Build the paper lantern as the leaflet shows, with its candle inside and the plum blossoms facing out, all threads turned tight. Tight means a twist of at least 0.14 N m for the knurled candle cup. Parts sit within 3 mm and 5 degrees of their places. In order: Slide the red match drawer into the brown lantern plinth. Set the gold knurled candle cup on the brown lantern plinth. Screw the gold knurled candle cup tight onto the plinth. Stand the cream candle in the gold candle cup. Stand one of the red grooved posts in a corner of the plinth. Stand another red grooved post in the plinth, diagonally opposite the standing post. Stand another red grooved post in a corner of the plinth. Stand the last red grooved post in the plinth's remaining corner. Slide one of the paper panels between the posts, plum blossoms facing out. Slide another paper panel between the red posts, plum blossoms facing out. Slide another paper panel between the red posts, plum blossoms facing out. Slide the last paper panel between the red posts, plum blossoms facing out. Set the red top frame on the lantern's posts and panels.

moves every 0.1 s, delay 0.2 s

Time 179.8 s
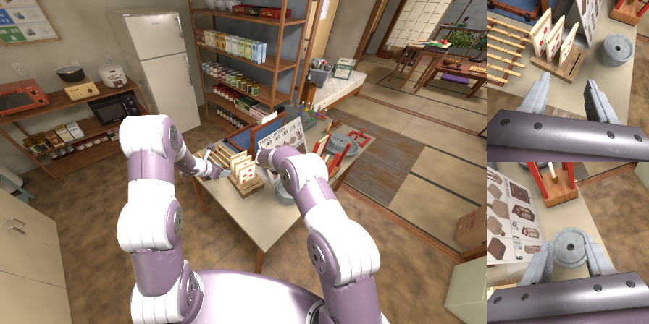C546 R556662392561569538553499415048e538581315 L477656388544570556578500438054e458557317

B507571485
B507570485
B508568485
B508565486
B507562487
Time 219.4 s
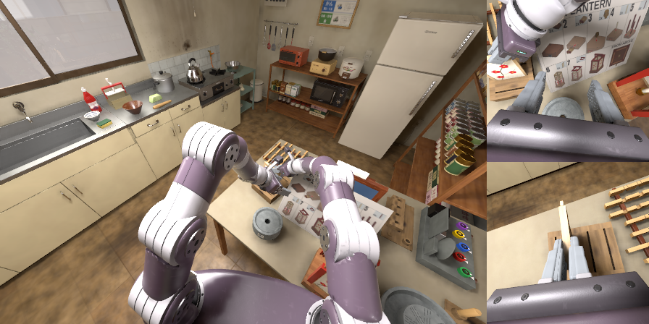C546 R542683411453571552575501567011e562600326 L543656364566570526536501407066e485559313

R500455496500501500500 L493502518500496500500
R503452487500503500500 L489504528500494500500
R507452478500505500500 L487504533500493500500
R509454470499507500500 L488502529500494500500
R511455466499508500500 L491501520500495500497
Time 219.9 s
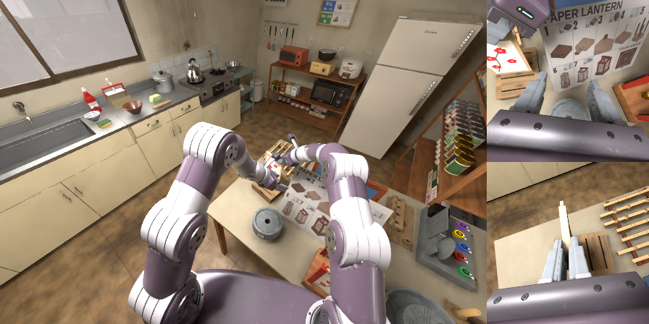C546 R543662409454571553576500565011e562583320 L541657372565570529541500409063e484561316

R511456464499508500500 L495500511
R511456464499508500500
R512457464499508500500
R512458466499508500500
R510461469499507500500
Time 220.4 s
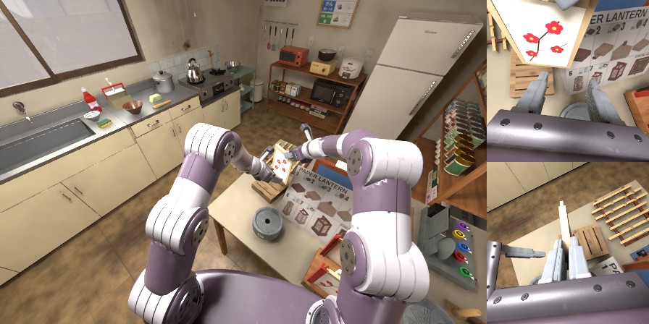C546 R549638393462571559585501553011e561558301 L537658382563570533547500412060e483565321

R509465472499507500500
R507473478499505500500
R505481484500504500500
R502490492
R500496497
